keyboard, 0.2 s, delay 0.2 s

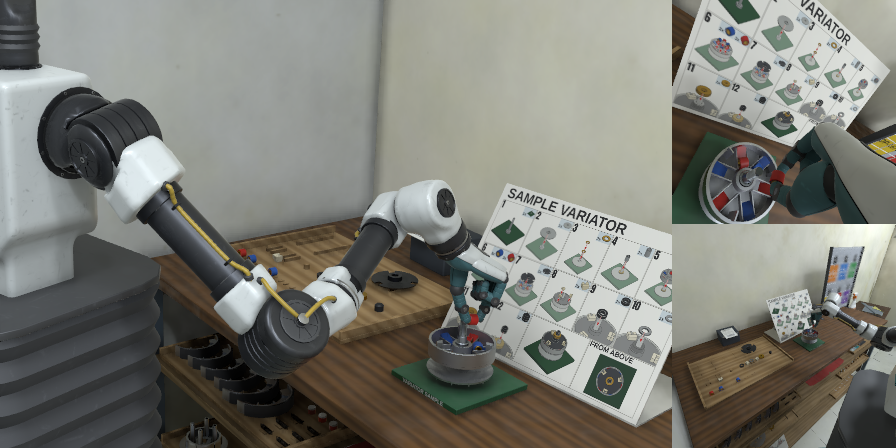R 245 627 1419, 0 100 0, 93 0 36, 2, tips 15 35 124, 16 59 125, 7 45 63, -10 43 56, -22 42 51. Base. Camera 761, 1 32 95, 100 -4 0

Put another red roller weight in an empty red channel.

> a1 f2 w1 x2
